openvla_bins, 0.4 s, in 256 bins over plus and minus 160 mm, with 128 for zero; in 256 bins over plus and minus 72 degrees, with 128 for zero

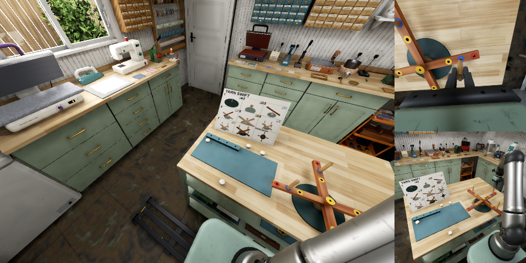R 735 289 476, 0 68 73, 85 38 -36, 15. Base. Camera 727, 0 -69 -73

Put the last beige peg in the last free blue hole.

129 135 133 128 128 128 0 128 128 128
